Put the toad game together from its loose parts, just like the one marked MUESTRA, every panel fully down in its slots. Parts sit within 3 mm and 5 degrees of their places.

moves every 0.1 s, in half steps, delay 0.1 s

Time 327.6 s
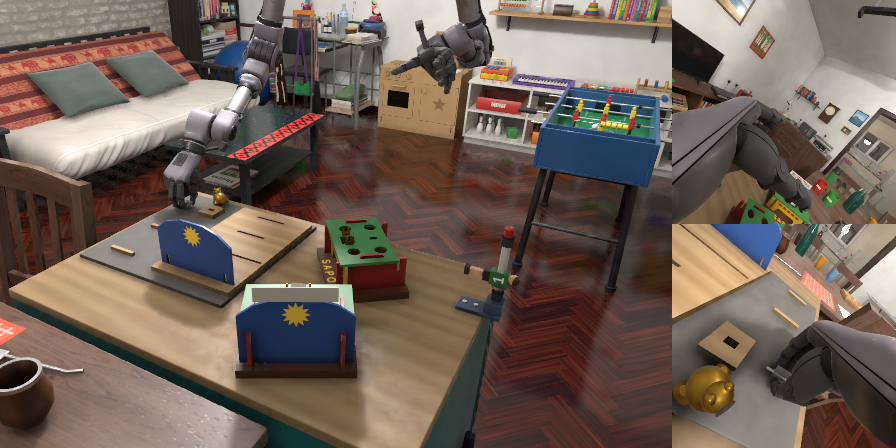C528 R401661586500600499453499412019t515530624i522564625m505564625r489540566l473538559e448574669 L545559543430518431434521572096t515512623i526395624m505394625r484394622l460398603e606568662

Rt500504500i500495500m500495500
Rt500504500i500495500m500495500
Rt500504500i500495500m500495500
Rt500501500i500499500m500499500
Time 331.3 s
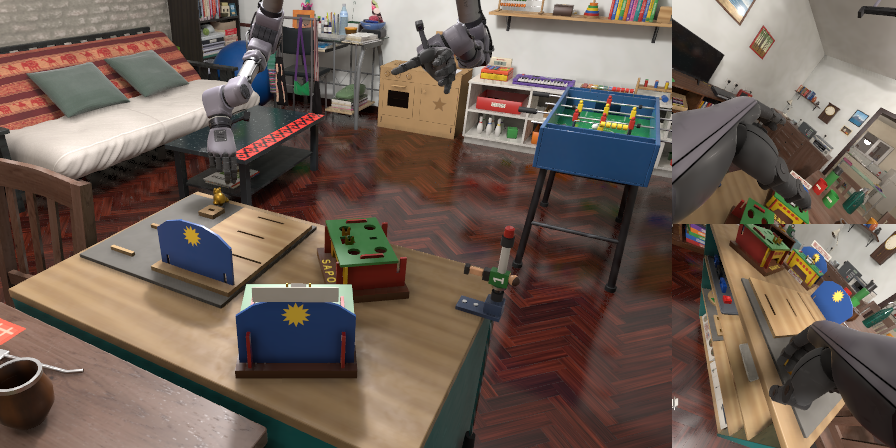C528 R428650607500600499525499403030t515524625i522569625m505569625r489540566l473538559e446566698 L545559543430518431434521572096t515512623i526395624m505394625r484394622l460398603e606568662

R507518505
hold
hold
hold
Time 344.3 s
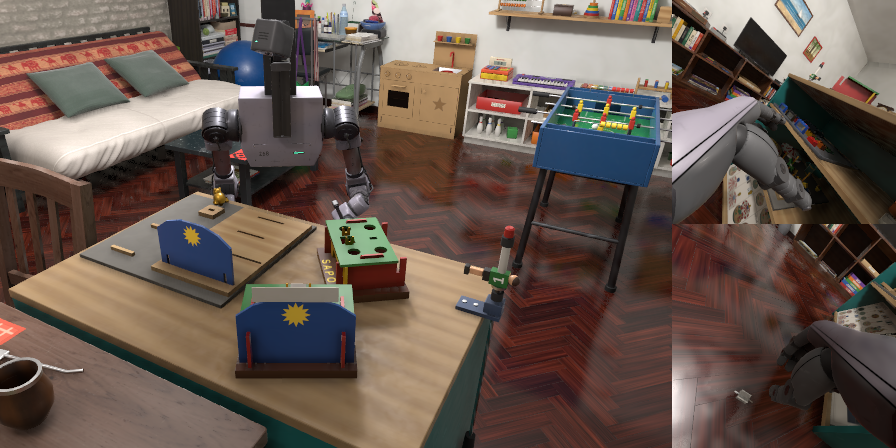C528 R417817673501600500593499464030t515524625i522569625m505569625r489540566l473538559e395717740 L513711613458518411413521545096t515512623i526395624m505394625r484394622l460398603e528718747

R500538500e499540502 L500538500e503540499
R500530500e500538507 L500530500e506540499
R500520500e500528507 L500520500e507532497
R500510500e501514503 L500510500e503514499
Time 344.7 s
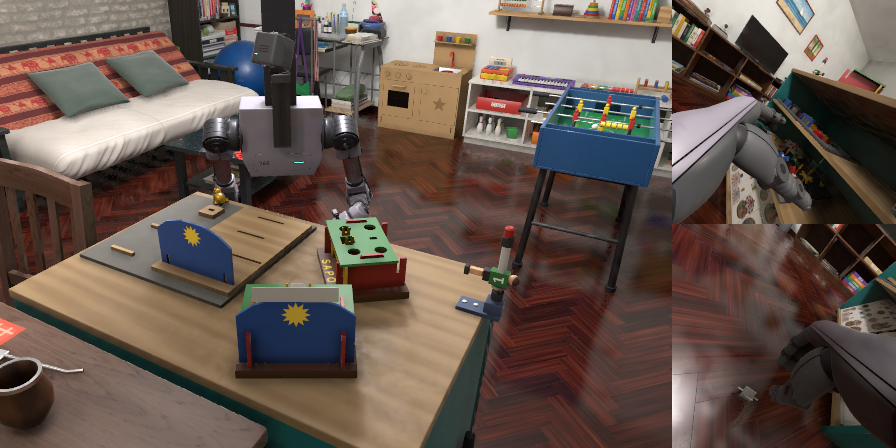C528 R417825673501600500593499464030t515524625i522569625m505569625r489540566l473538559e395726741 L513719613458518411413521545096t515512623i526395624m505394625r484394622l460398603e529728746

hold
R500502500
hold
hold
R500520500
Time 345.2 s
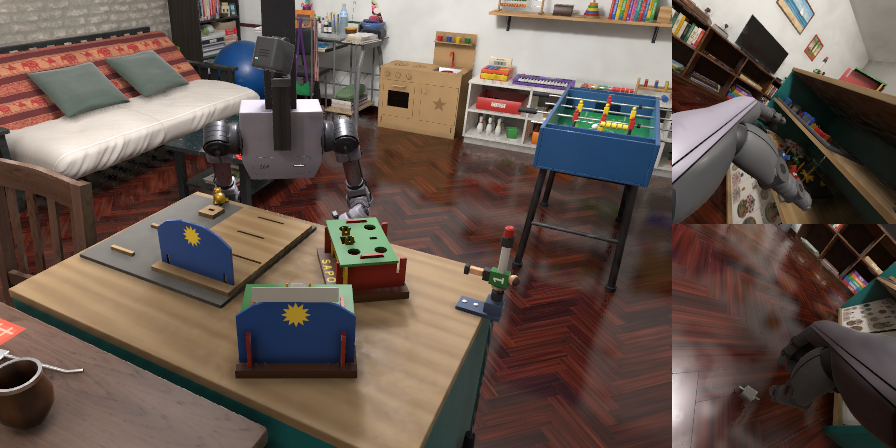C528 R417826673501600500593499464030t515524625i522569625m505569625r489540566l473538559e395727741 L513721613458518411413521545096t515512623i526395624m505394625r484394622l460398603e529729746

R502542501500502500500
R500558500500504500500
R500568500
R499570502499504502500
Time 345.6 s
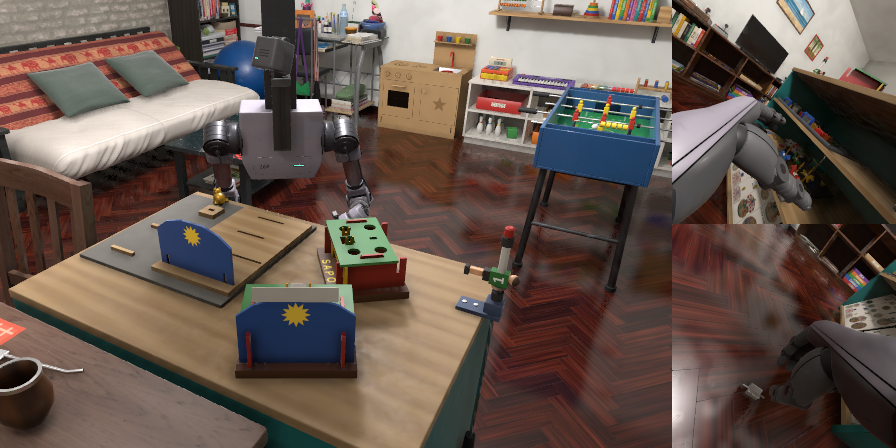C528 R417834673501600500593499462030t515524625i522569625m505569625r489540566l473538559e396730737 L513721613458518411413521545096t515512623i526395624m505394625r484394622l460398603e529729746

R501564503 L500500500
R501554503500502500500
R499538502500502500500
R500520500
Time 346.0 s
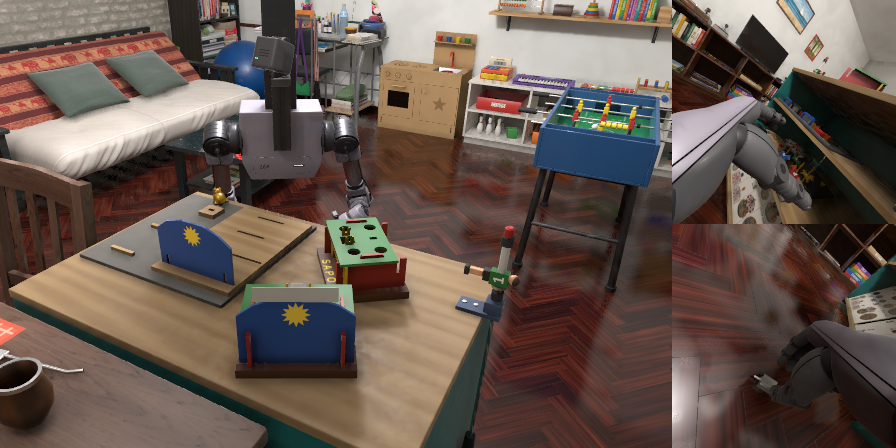C528 R417849673500600500592500460030t515524625i522569625m505569625r489540566l473538559e396735725 L513721613458518411413521545096t515512623i526395624m505394625r484394622l460398603e529729746

hold
hold
R499500502
R499504502
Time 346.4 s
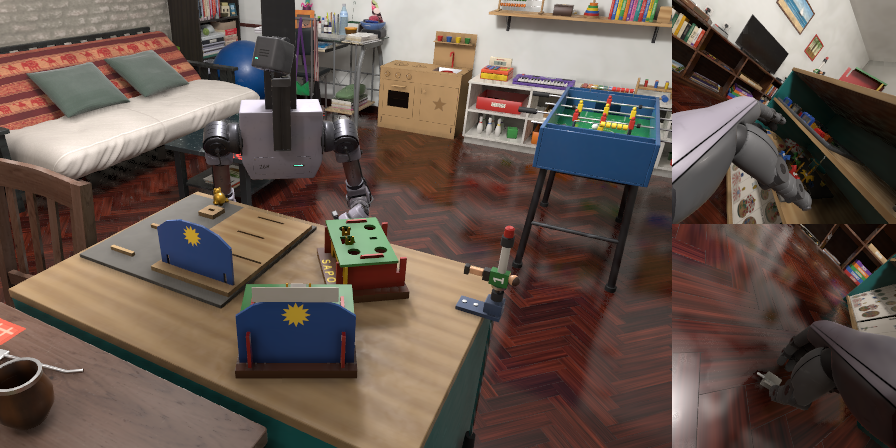C528 R417851673500600500592500460030t515524625i522569625m505569625r489540566l473538559e396735724 L513721613458518411413521545096t515512623i526395624m505394625r484394622l460398603e529729746

R500518500
R501532498
R501534498
R500528500
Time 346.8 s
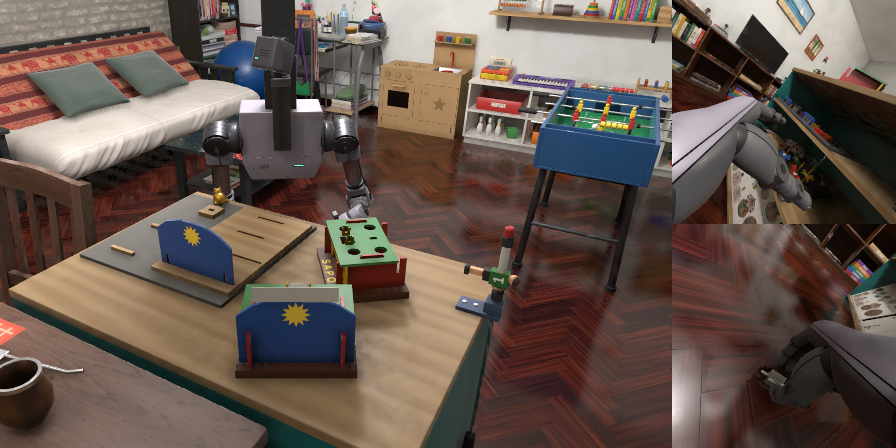C528 R417856674500600500592500460030t515524625i522569625m505569625r489540566l473538559e396736718 L513721613458518411413521545096t515512623i526395624m505394625r484394622l460398603e529729746

R500516500
hold
R501502503
Rt500502500i500499500m500498500
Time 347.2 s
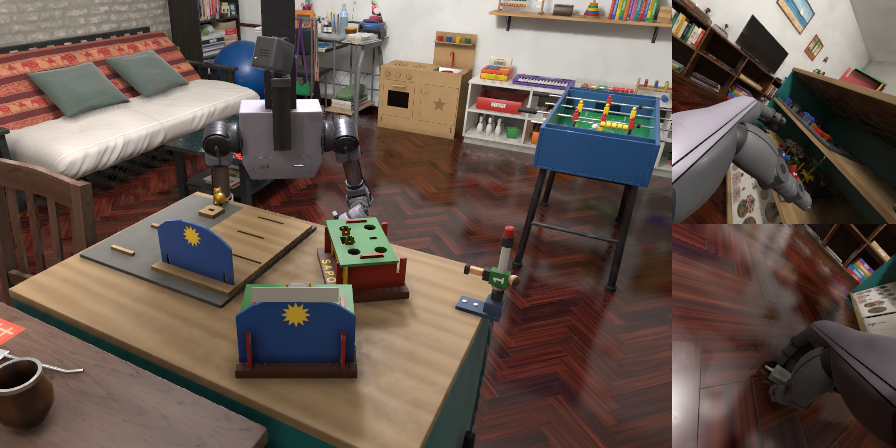C528 R417858673500600500592500460030t515524624i522569625m505569625r489540566l473538559e397737715 L513721613458518411413521545096t515512623i526395624m505394625r484394622l460398603e529729746

Rt500505500i500496500m500495500
hold
R502502501500502500500t500506500i500495500m500495500
Rt500506500i500495500m500495500
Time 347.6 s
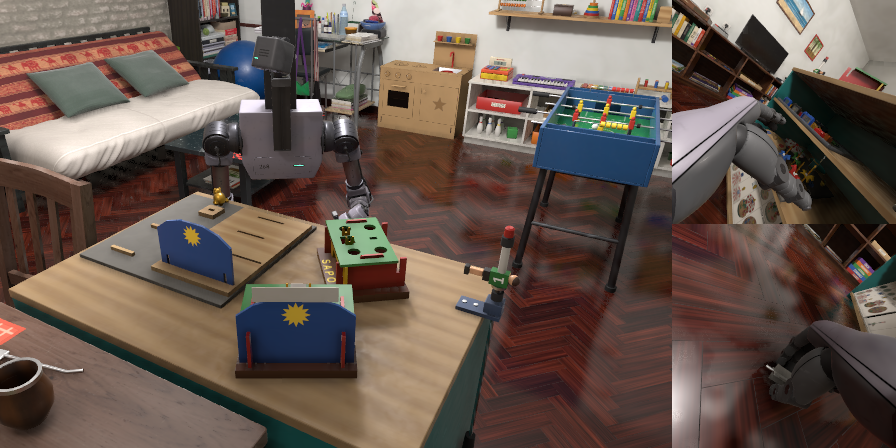C528 R417858674500600500592500460024t515527625i522566625m505565625r489540566l473538559e397737715 L513721613458518411413521545096t515512623i526395624m505394625r484394622l460398603e529729746

Ri500495500m500495500
Rt500506500i500495500m500494500
Rt500508499i500495500m500494500
Rt500509499i500495500m500494500
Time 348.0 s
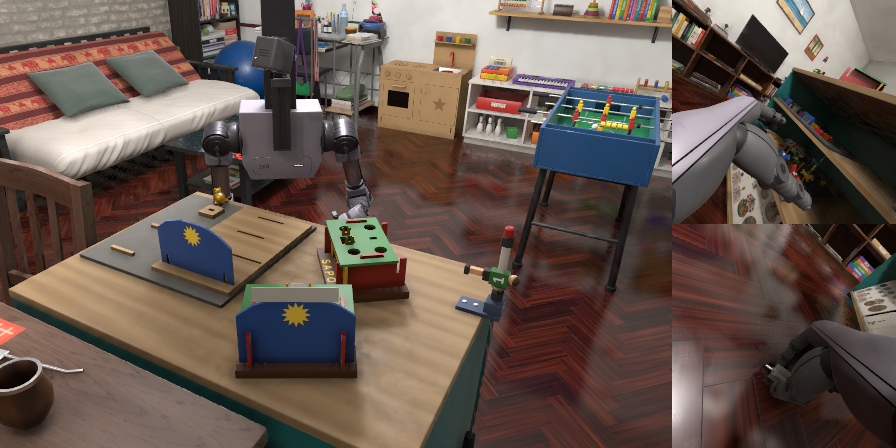C528 R416858674499600500591501459016t515528625i522560625m505558626r489540566l473538559e397737716 L513721614458518411413521545096t515512623i526395624m505394625r484394622l460398603e529729746

Rt500510499i500495500m500494500
Ri500495500m500495500
Rt501508498i500498499m500498499
Rt501512496i500497498m500497497r500500498l500500498
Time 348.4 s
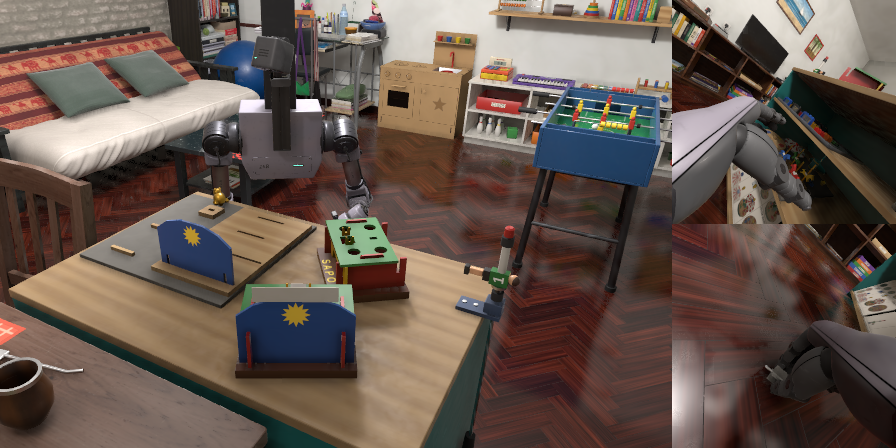C528 R416858674499600500591501459010t514530626i521556626m505554626r489540566l473538559e397737716 L513721614458518411413521545096t515512623i526395624m505394625r484394622l460398603e529729746

Rt501515495i500497498r500500497
Rt501516496i500496499m500496498l500500497
R509496497r500500497
R509486497r500500497l500500498
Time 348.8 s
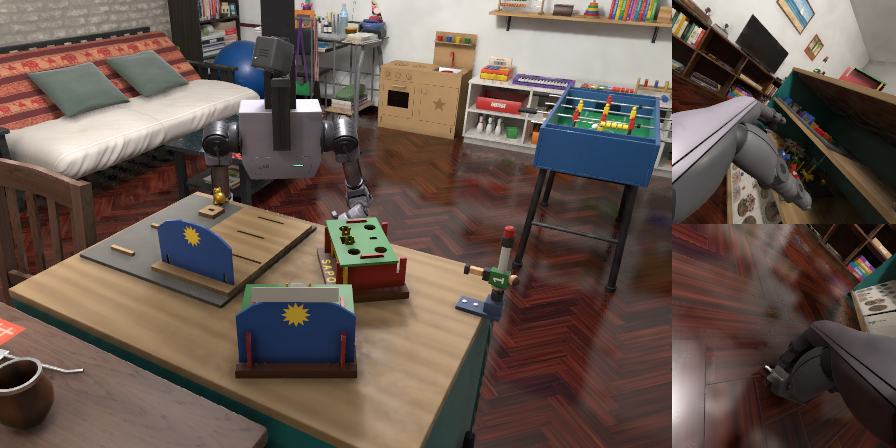C528 R416858674499600500591501459009t514531625i521556625m505554625r489540563l473538557e397737716 L513721614458518411413521545096t515512623i526395624m505394625r484394622l460398603e529729746

R506472499t502511497i499493498m500493497l500500498
R499458502r500500497l500500498
R494442501
R493430500t502512497m500494497r500501497l500501498
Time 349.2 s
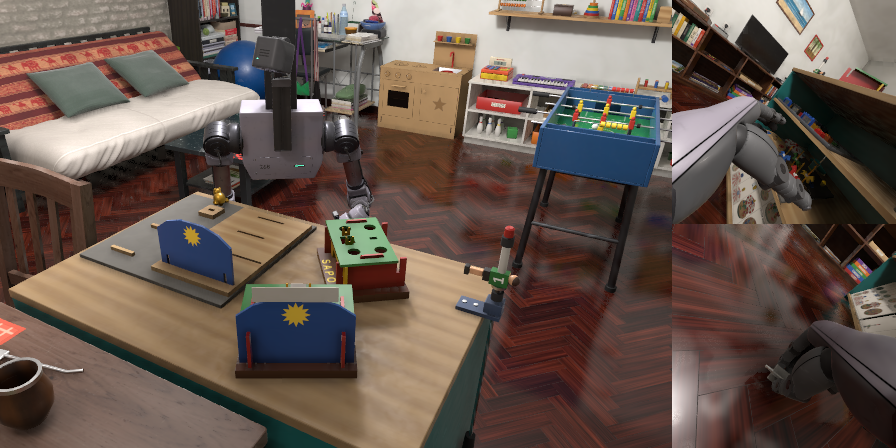C528 R417851673500600500591500459008t514532625i521556626m505554626r489540559l473538554e396734726 L513721613458518411413521545096t515512623i526395624m505394625r484394622l460398603e529729746

R493422495
R491414492
R485412490r500501498l500501498
R479416488
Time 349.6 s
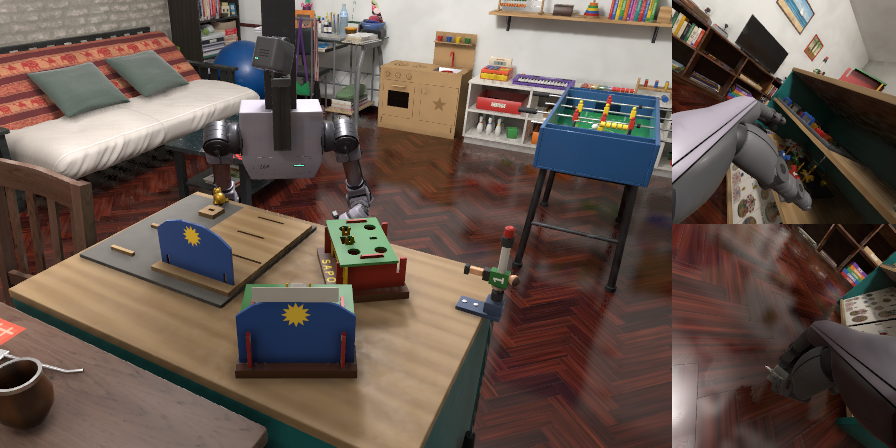C528 R416833672500600500591500459008t514532625i521556626m505554626r488541557l473539553e394728739 L513721613458518411413521546096t515512623i526395624m505394625r484394622l460398603e529729746

R474416485
R471416482
R467420480
R464422478
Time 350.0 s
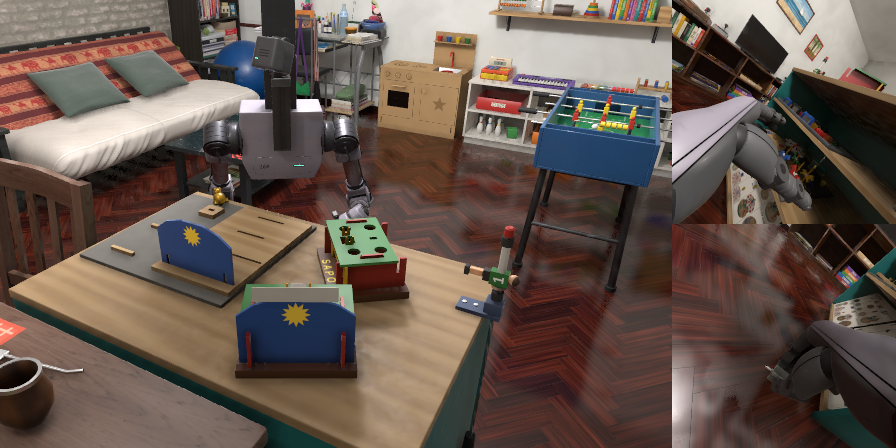C528 R410814669500600500591500459008t514532625i521556626m505554626r488542556l472539551e386724745 L513721613458518411413521546096t515512623i526395624m505394625r484394622l460398603e529729746

R461424476
R458426476
R461432476
R464442478
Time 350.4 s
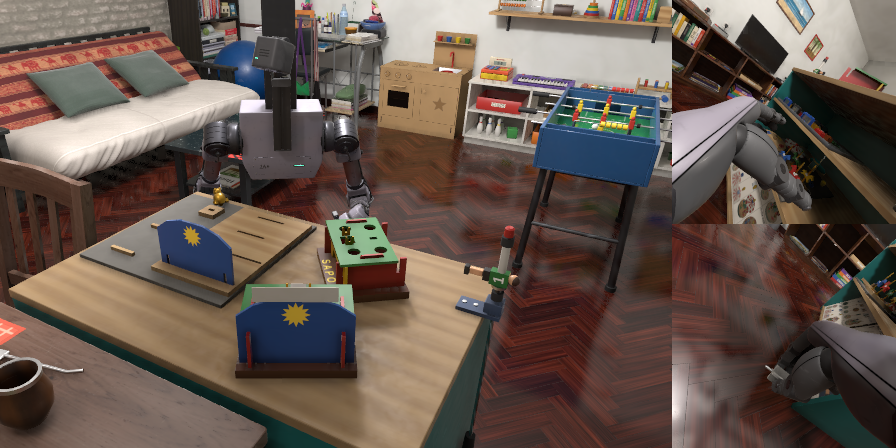C528 R401798664500600500591500459008t514532625i521556626m505554626r488542556l472539551e369718745 L513721613458518411413521546096t515512623i526395624m505394625r484394622l460398603e529729746

R472452484
R482464488
R490482493500498500500
hold
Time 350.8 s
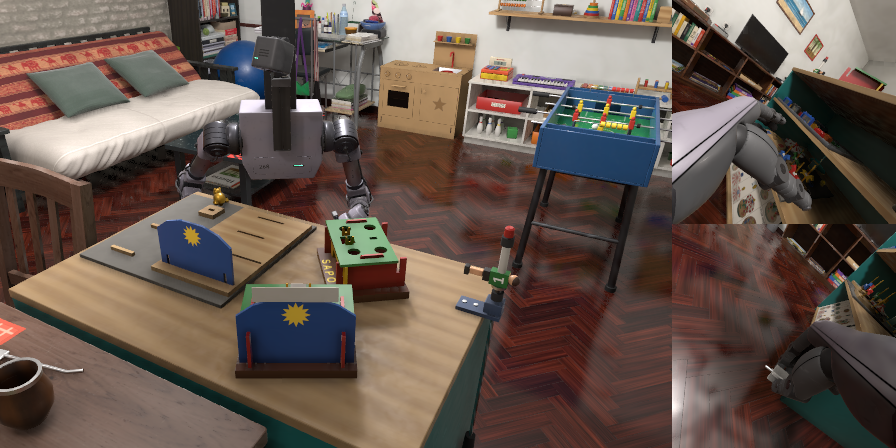C528 R396788660500600500591500459008t514532625i521556626m505554626r488542556l472539551e357713742 L513721613458518411413521546096t515512623i526395624m505394625r484394622l460398603e529729746

hold
hold
R500500500
R500496500 L500496500
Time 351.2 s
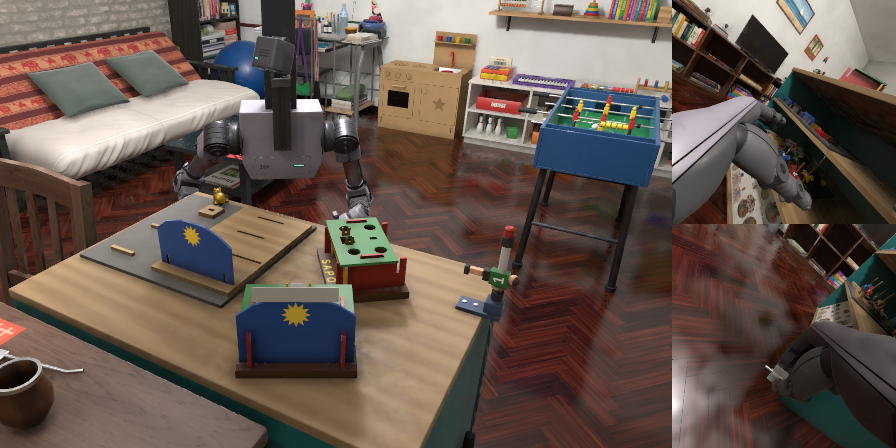C528 R396788660500600500592500460008t514532625i521556626m505554626r488542556l472539551e357713742 L513721613458518411413521545096t515512623i526395624m505394625r484394622l460398603e529729746

R500490500e500490500 L500490500e500490500
R500484500e500482500 L500484500e497482501
R500478500e500476500 L500478500e497476501
R500472500e500472500 L500474500e500472500
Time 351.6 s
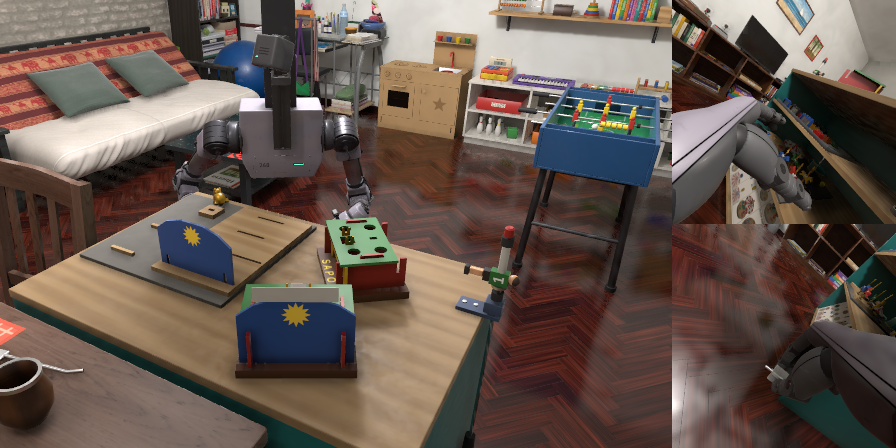C528 R396785660500600500592500460008t514532625i521556626m505554626r488542556l472539551e356709742 L513718613458518411413521545096t515512623i526395624m505394625r484394622l460398603e529726746

R500466500e500466500 L500466500e500466500
R500460500e500460500 L500460500e500462500
R500456500e497456501 L500454500e501460498
R500450500e493454500 L500450500e505460496
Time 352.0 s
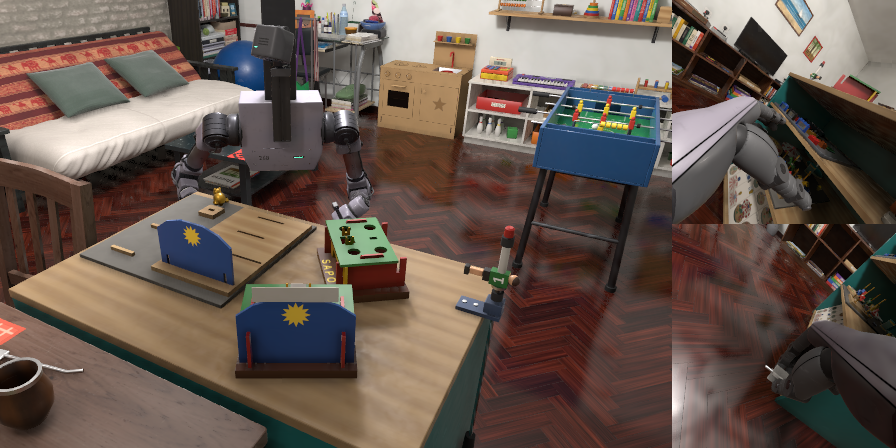C528 R396777660500600500592500460008t514532625i521556626m505554626r488542556l472539551e356701742 L513710613458518411413521545096t515512623i526395624m505394625r484394622l460398603e530718746

R500452500e493456500 L500452500e504460498
R500460500e498460499 L500458500e500460500
R500464500e502462501 L500462500e497460501
R500460500e498460499 L500460500e500460500
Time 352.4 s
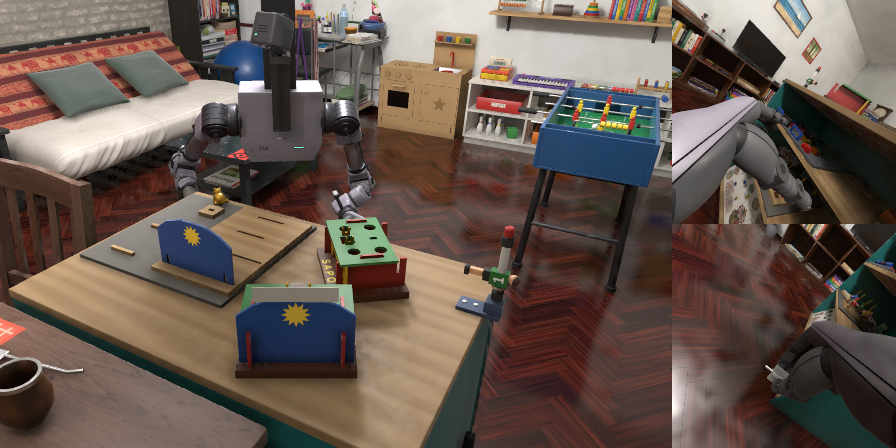C528 R396767660500600500592500460008t514532625i521556626m505554626r488542556l472539551e355692742 L513700613458518411413521545096t515512623i526395624m505394625r484394622l460398603e530709746

R500460500e500458500 L500460500e500460500
R500462500e500460500 L500462500e498460499
R500458500e500458500 L500460500e500460500
R500460500e500460500 L500460500e498460499
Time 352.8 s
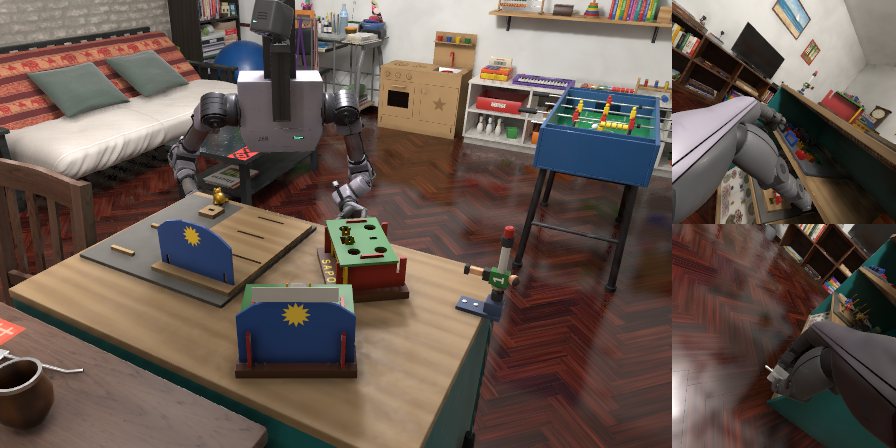C528 R396758660500600500592500460008t514532625i521556626m505554626r488542556l472539551e355682742 L513691613458518411413521545096t515512623i526395624m505394625r484394622l460398603e530700746

R500460500e500460500 L500460500e500460500
R500460500e500460500 L500460500e500460500
R500462500e500460500 L500462500e498460499
R500464500e502460501 L500462500e497460501
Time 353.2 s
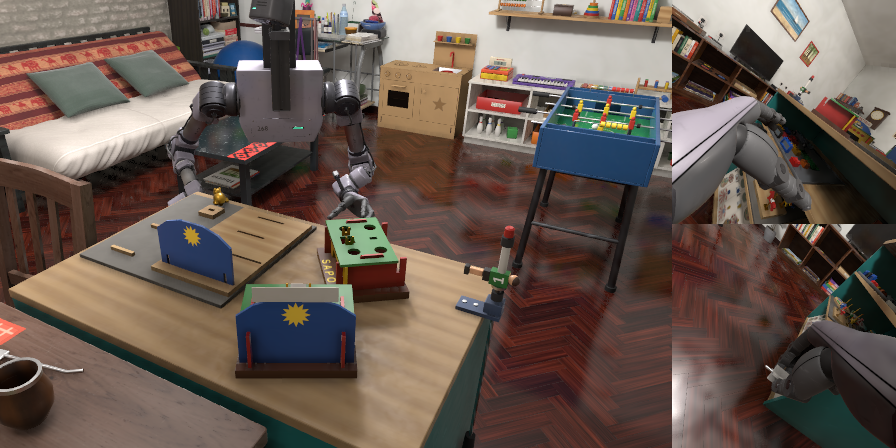C528 R396749660500600500592500460008t514532625i521556626m505554626r488542556l472539551e355674742 L513682613458518411413521545096t515512623i526395624m505394625r484394622l460398603e530691746

R500458500e500458500 L500458500e500460500
R500458500e497458501 L500458500e500460500
R500462500e500460500 L500460500e500460500
R500462500e502460501 L500460500e500458500
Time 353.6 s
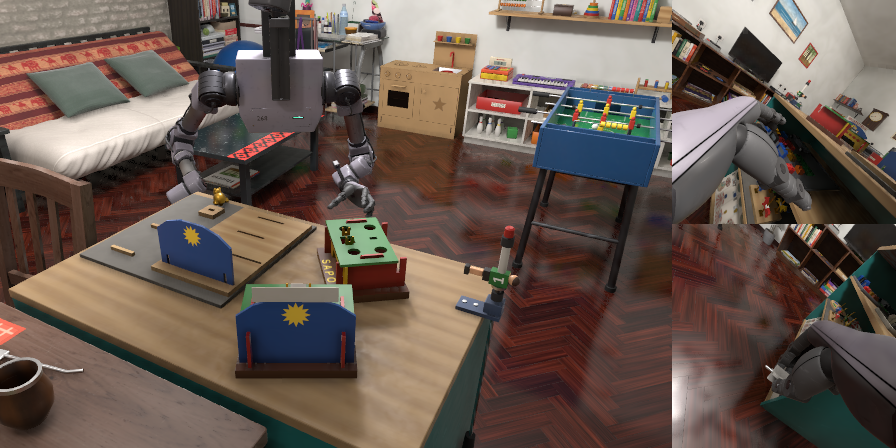C528 R396740660500600500592500460008t514532625i521556626m505554626r488542556l472539551e355665742 L513673613458518411413521545096t515512623i526395624m505394625r484394622l460398603e530682746

R500462500e502460501 L500462500e497460501
R500456500e497458501 L500458500e500460500
R500458500e497458501 L500460500e501460498
R500460500e500460500 L500460500e500460500
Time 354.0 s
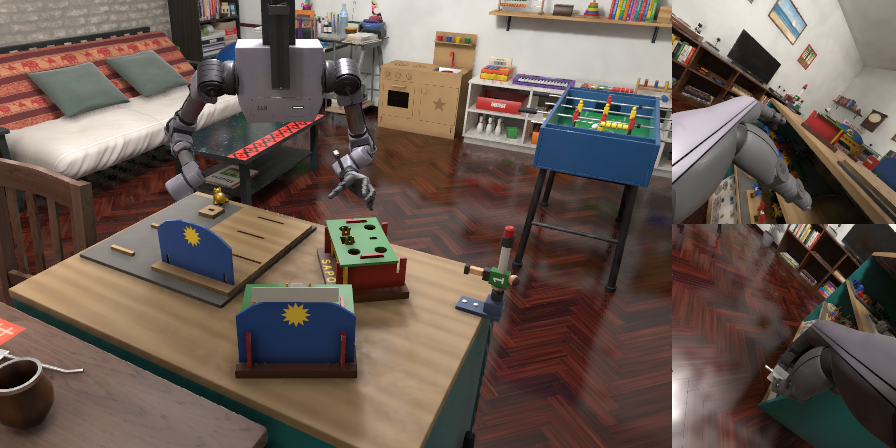C528 R396731660500600500592500460008t514532625i521556626m505554626r488542556l472539551e355656742 L513664613458518411413521545096t515512623i526395624m505394625r484394622l460398603e530673746

R500462500e502460501 L500462500e497460501
R500464500e503462499 L500462500e497460501
R500460500e500458500 L500458500e500460500
R500456500e497458501 L500456500e501460498
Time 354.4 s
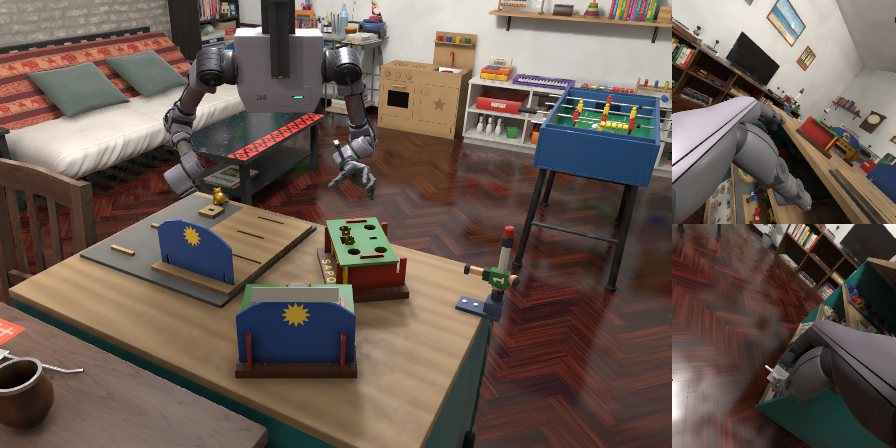C528 R396723660500600500592500460008t514532625i521556626m505554626r488542556l472539551e355647742 L513655613458518411413521545096t515512623i526395624m505394625r484394622l460398603e530665746

R500458500e500458500 L500460500e500460500
R500460500t503512497i499493497r500501500l500501500e500460500 L500462500e500460500
R500462500e500460500 L500462500e500462500
R500462500e500460500 L500460500e500462500
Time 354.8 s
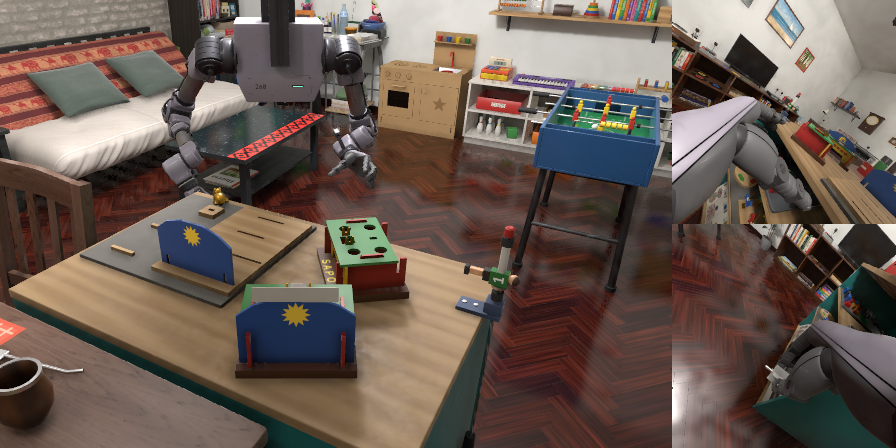C528 R396713660500600500592500460008t515532625i521556626m505554626r488543555l472540551e355638742 L513646613458518411413521545096t515512623i526395624m505394625r484394622l460398603e530656746

R500462500e500460500 L500460500e500460500
R500462500e502462501 L500462500e500460500
R500460500e502460501 L500462500e500460500
R500460500e500460500 L500460500e500460500
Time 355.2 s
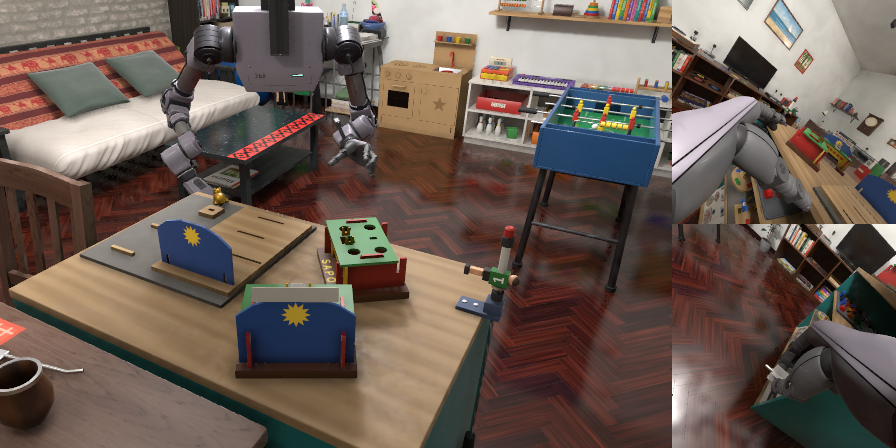C528 R396705660500600500592500460008t515532625i521556625m505554626r488543556l472540551e355629742 L513637613458518411413521546096t515512623i526395624m505394625r484394622l460398603e530647746

R500460500e500460500 L500458500e500460500
R500462500e500460500 L500462500e498460499
R500462500e500460500 L500462500e498462499
R500462500e500460500 L500462500e497460501
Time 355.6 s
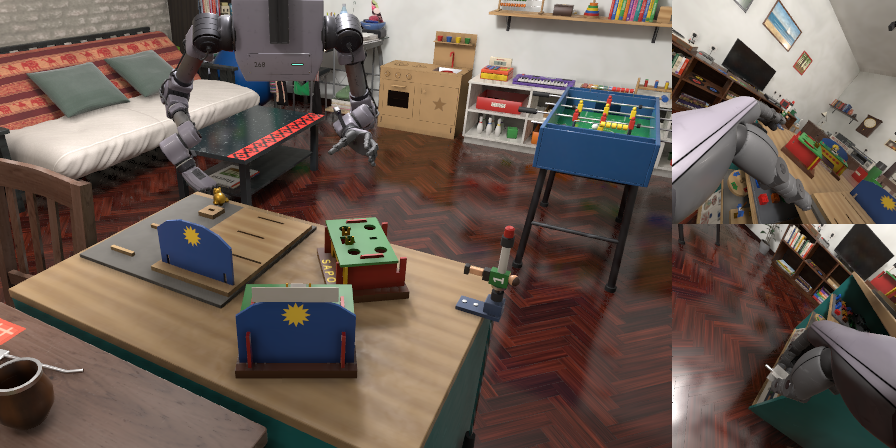C528 R396697660500600500592500460008t515532625i521556625m505554626r488543556l472540551e355623742 L513630613458518411413521545096t515512623i526395624m505394625r484394622l460398603e530640746

R500466500e506464499 L500466500e496460502
R500472500e510468500 L500472500e493462503
R500480500e506478499 L500482500e496474502
R500486500e500486500 L500488500e500486500
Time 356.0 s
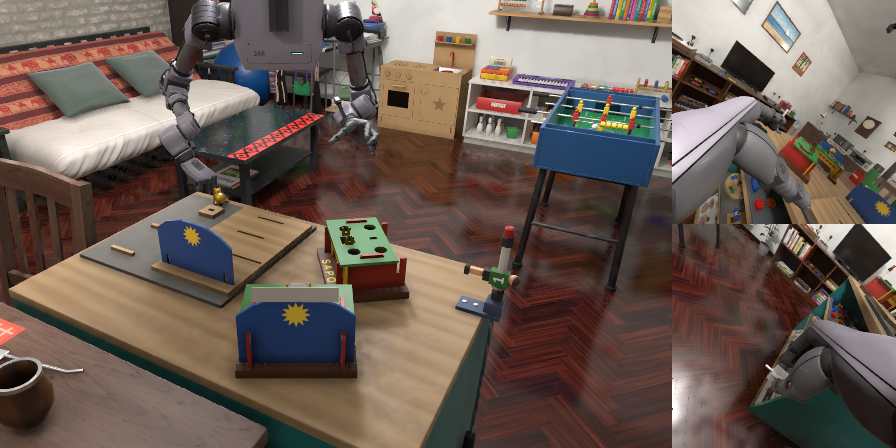C528 R396689660500600500592500460008t515532625i521556625m505554626r488543556l472540551e357614742 L513622613458518411413521545096t515512623i526395624m505394625r484394622l460398603e529630746

R500492500t501512497 L500492500e500494500
hold
hold
hold
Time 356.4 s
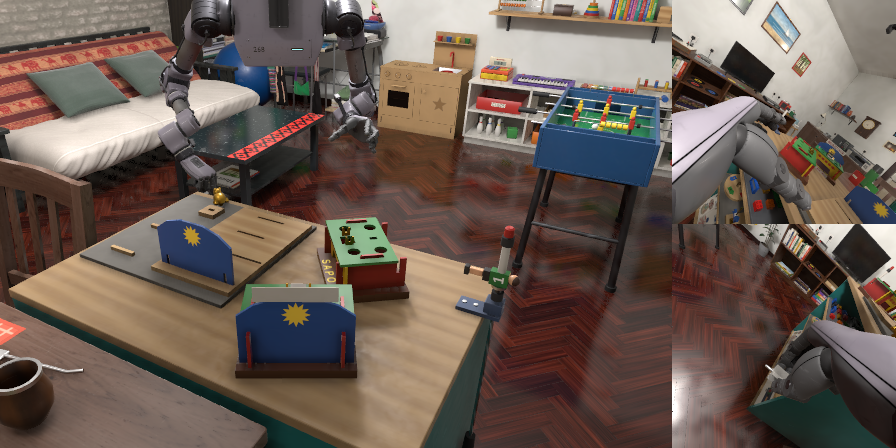C528 R396688660500600500592500460008t515532625i521556625m505554626r488543556l472540551e356613742 L513621613458518411413521545096t515512623i526395624m505394625r484394622l460398603e529629746

R500496500 L500496500
R500490500e500490500 L500490500e500490500
R500480500e500480500 L500480500e500480500
R500472500e500472500 L500472500e500470500
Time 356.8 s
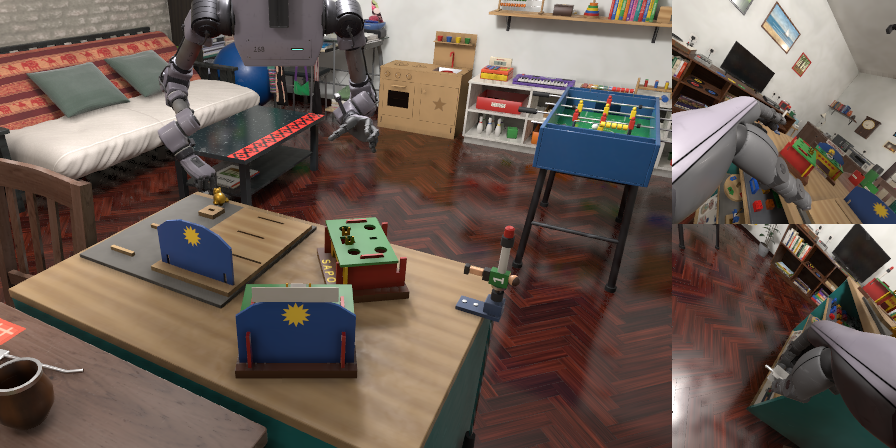C528 R396686660500600500592500460008t515532625i521556625m505554626r488543556l472540551e356611742 L513619613458518411413521545096t515512623i526395624m505394625r484394622l460398603e529627746

R500462500e500464500 L500464500e500464500
R500456500e497458501 L500456500e501460498
R500448500e493454500 L500448500e507460497
R500452500e496456499 L500452500e504458498
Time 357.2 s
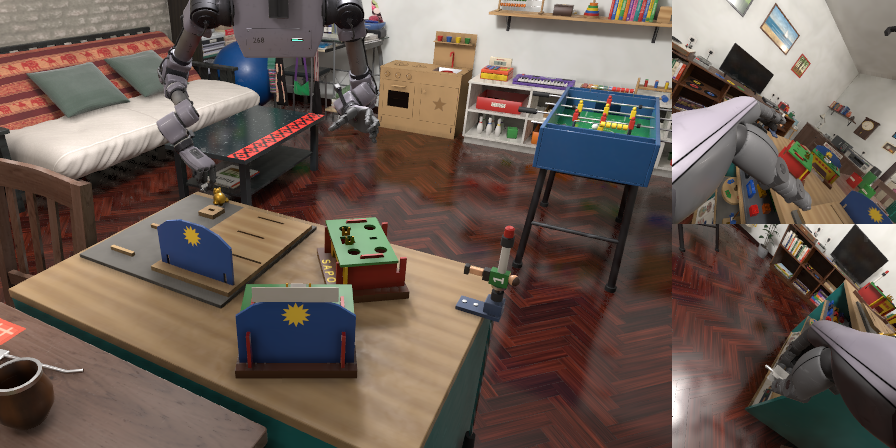C528 R396679660500600500592500460008t515532625i521556625m505554626r488543556l472540551e356604742 L513612613458518411413521545096t515512623i526395624m505394625r484394622l460398603e530621746

R500458500e498458499 L500458500e501460498
R500460500e498460499 L500458500e500460500
R500458500e498458499 L500456500e500458500
R500458500e500458500 L500458500e500458500
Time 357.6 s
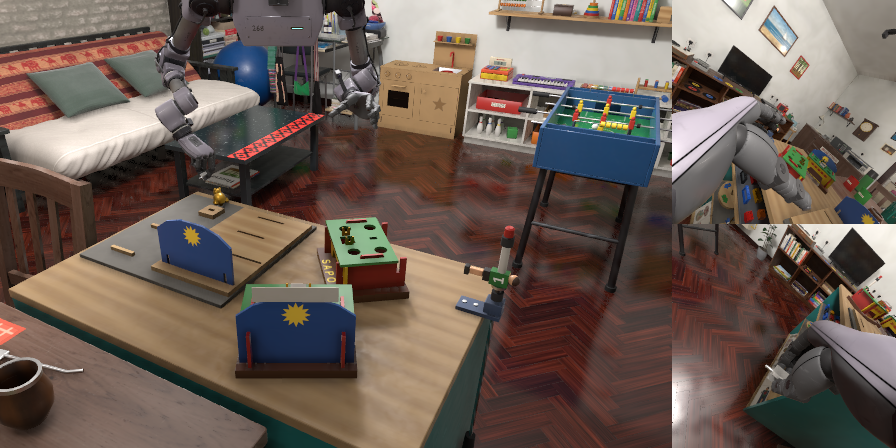C528 R396668660500600500592500460008t515532625i521556625m505554626r488543556l472540551e355592742 L513600613458518411413521545096t515512623i526395624m505394625r484394622l460398603e530610746

R500460500e500460500 L500462500e500460500
R500462500e502462501 L500462500e497460501
R500460500e500460500 L500460500e500460500
R500462500e500460500 L500460500e500460500
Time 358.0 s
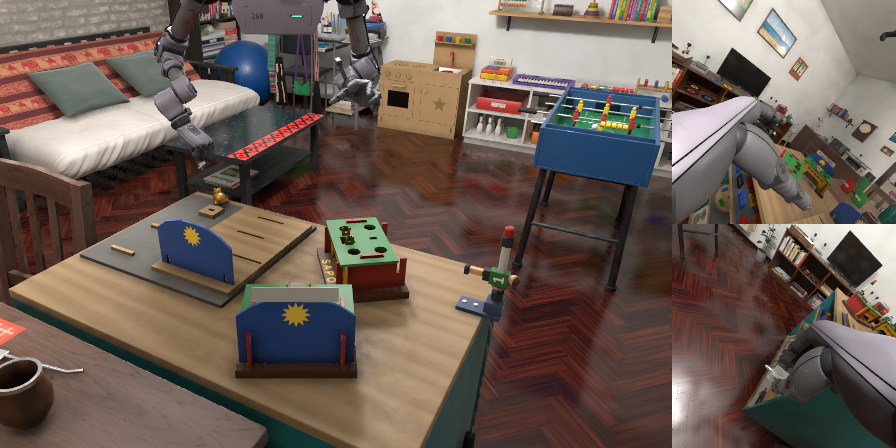C528 R396660660500600500592500460008t515532625i521556625m505554626r488543556l472540551e355586742 L513593613458518411413521545096t515512623i526395624m505394625r484394622l460398603e530603746

R500460500e498460499 L500458500e500460500
R500460500e500460500 L500460500e500460500
R500460500e500460500 L500460500e500460500
R500462500e502460501 L500462500e497460501
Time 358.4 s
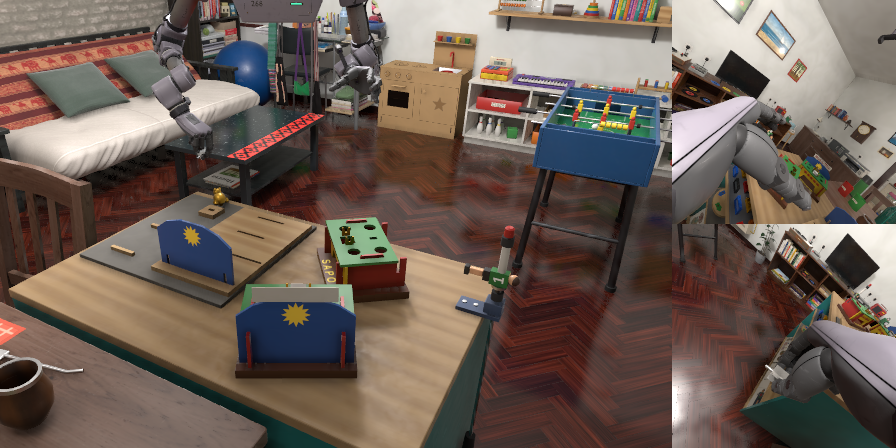C528 R396651660500600500592500460008t515532625i521556625m505554626r488543556l472540551e355577742 L513584613458518411413521545096t515512623i526395624m505394625r484394622l460398603e530594746

R500458500e500458500 L500460500e500460500
R500458500e498458499 L500458500e500460500
R500460500e500460500 L500460500e500460500
R500460500e500460500 L500460500e500460500
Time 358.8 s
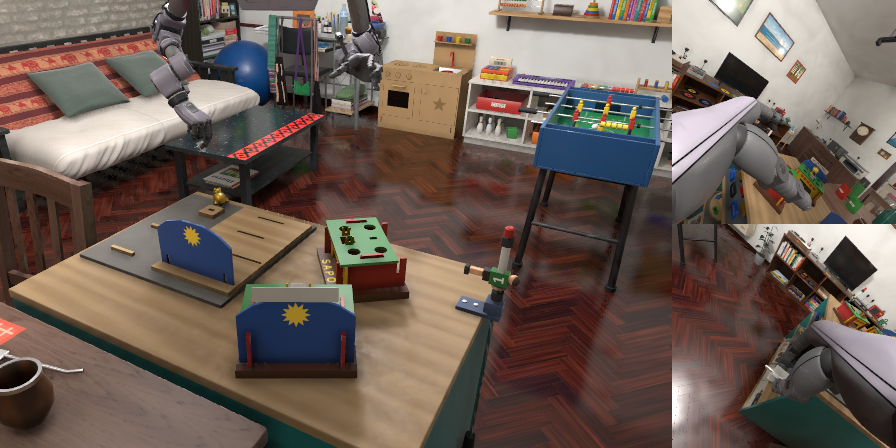C528 R396641660500600500592500460008t515532625i521556625m505554626r488543556l472540551e355565742 L513574613458518411413521545096t515512623i526395624m505394625r484394622l460398603e530583746

R500462500e500460500 L500462500e500460500
R500462500e500460500 L500462500e500460500
R500460500e500460500 L500460500e500460500
R500462500e503462499 L500462500e497460501
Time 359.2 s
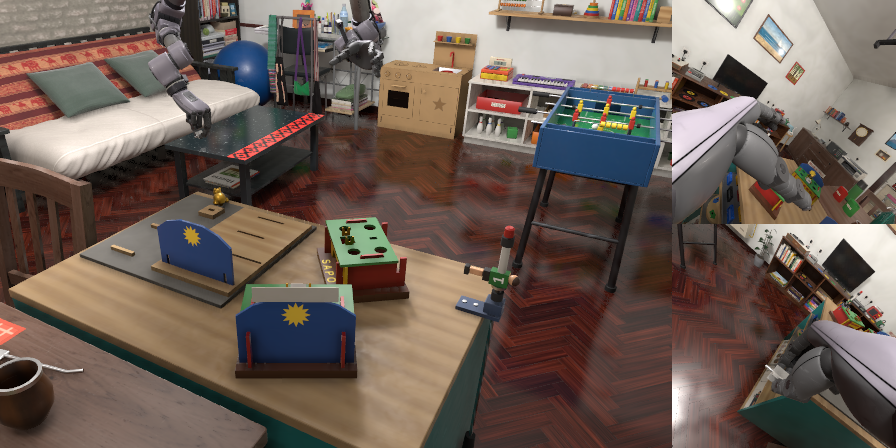C528 R396632660500600500592500460008t515532625i521556625m505554626r488543556l472540551e355557742 L513565613458518411413521545096t515512623i526395624m505394625r484394622l460398603e530574746

R500470500e509466501 L500468500e493460503
R500480500e510476500 L500480500e493470503
R500490500e503488499 L500490500e497484501
hold
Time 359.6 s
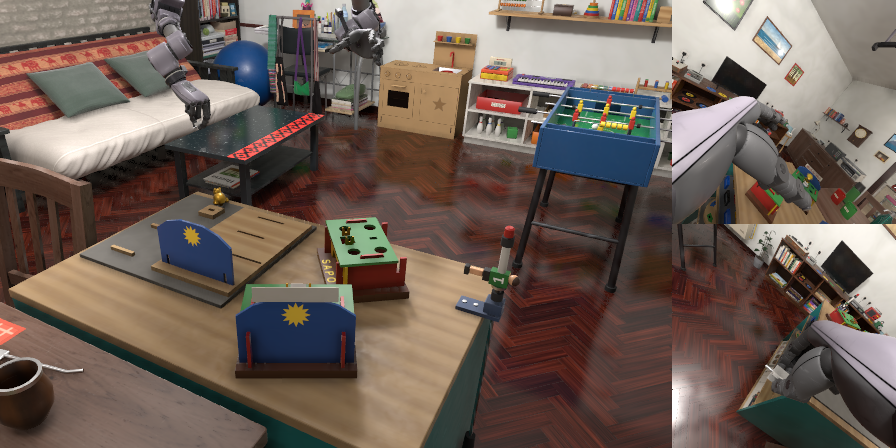C528 R396626660500600500592500460008t515532625i521556625m505554626r488543556l472540551e357551742 L513559613458518411413521545096t515512623i526395624m505394625r484394622l460398603e529568746

hold
B501501500
R500498500 B505502504
B514503511
B524506520
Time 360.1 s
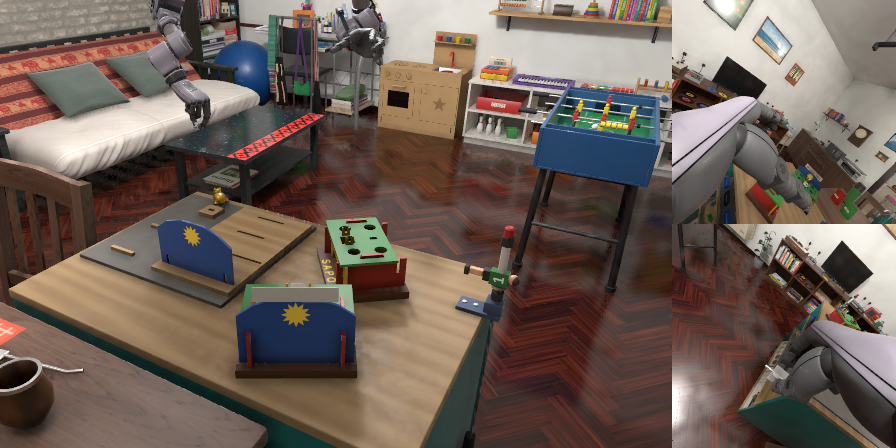C528 R397626659500600500592500461008t515532625i521556625m505554626r488543556l472540551e357551738 L515559613459518411413521545096t515512623i526395624m505394625r484394622l460398603e530568745

B534509528
B542511534
B549514540
B556516546
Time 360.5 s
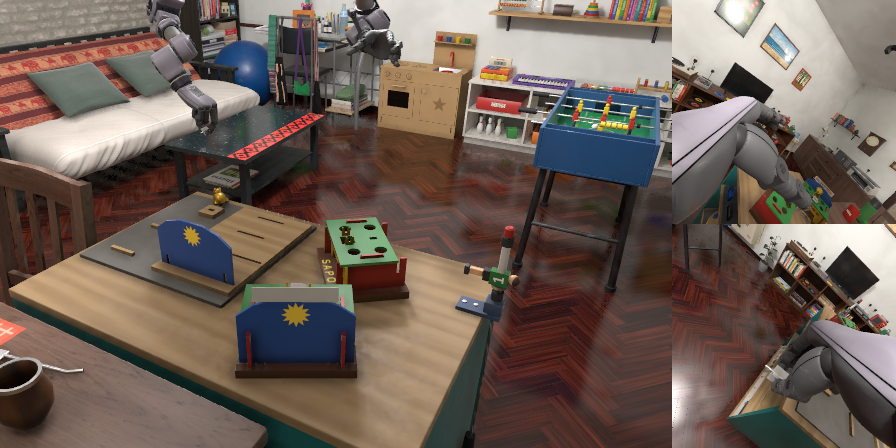C528 R408626639500600500595500469008t515532625i521556625m505554626r488543556l472540551e362551711 L530559603467518408409521537096t515512623i526395624m505394625r484394622l460398603e534568735

B560517549
B561517551
B563518552
B564519553
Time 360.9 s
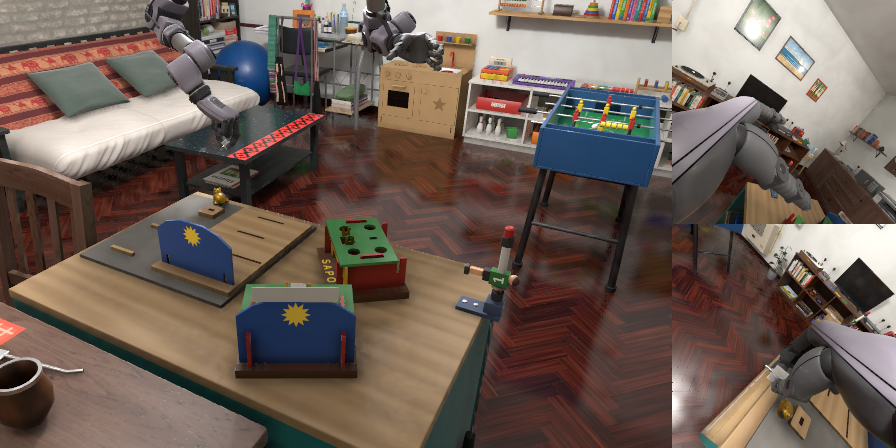C528 R429626611500600500598500482008t515532625i521556625m505554626r488543556l472540551e372551681 L554559592479518404405521524096t515512623i526395624m505394625r484394622l460398603e539568725

B562518551
B557516548
B554515545
B549514541
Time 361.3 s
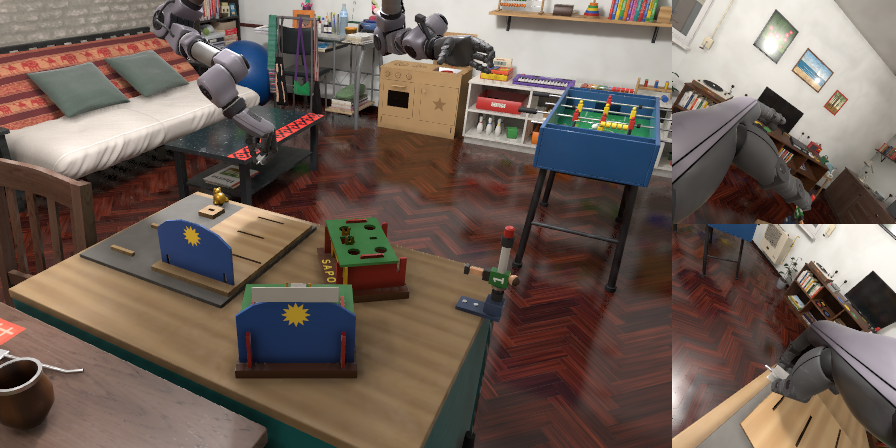C528 R460626579500600500600500500008t515532625i521556625m505554626r488543556l472540551e395551634 L587559583496518402402521508096t515512623i526395624m505394625r484394622l460398603e551568710

B541512534
B533509527
B523506519
B514503512
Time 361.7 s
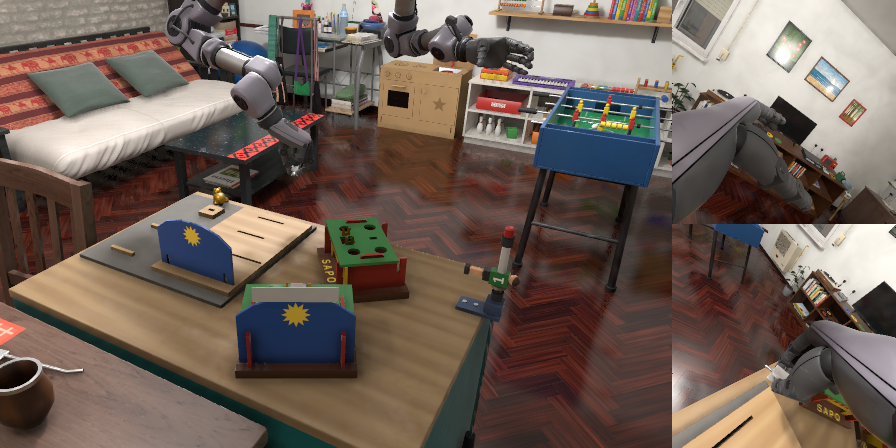C528 R481626564500600500600500509008t515532625i521556625m505554626r488543556l472540551e408551615 L607559580506518402402521498096t515512623i526395624m505394625r484394622l460398603e557568704

hold
hold
hold
hold
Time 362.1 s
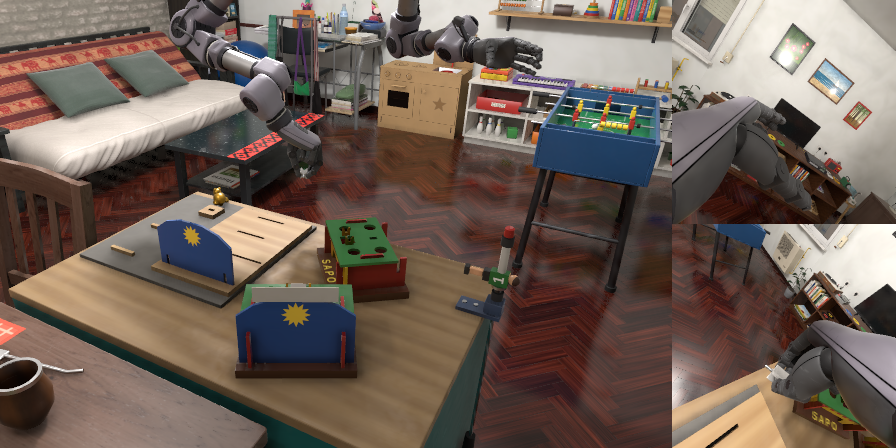C528 R483626562500600500599500511008t515532625i521556625m505554626r488543556l472540551e409551614 L609559580507518402402521497096t515512623i526395624m505394625r484394622l460398603e557568703

hold
hold
R508500481
R517498461500498500500
